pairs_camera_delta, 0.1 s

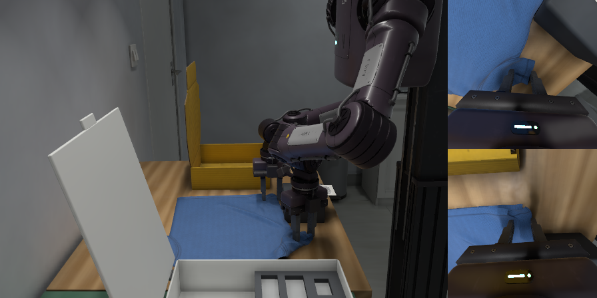R 147 147 1339, 3 96 29, 100 -3 -2, 35. L 204 218 1104, 3 96 29, 90 -15 40, 35. Base. Camera 554, -3 -96 -29

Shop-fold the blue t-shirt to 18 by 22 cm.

R: position x=+0 y=+2 z=+1 | L: position x=+0 y=+2 z=+2 | base forward=+0 left=+0 turn_left=+0.0
